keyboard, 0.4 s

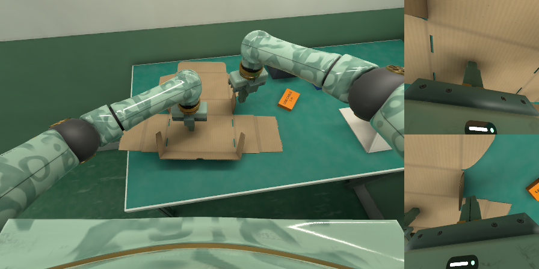R 144 525 447, 0 100 0, 95 0 32, 0. L -40 580 359, 0 100 -1, 100 0 -2, 0. Base. Camera 594, 0 87 49, 100 0 0

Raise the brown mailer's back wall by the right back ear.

R> d12 f11 q48 z63
